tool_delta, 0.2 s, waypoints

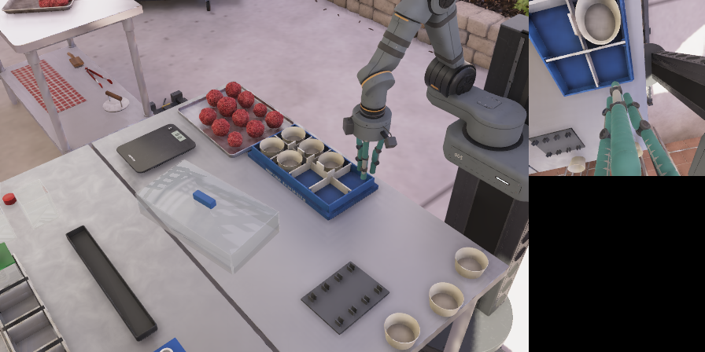R 239 994 1138, 0 100 1, 37 0 93, 26. Base. Camera 1092, -3 66 75, 100 5 0

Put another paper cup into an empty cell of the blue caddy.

R413451501500499500500
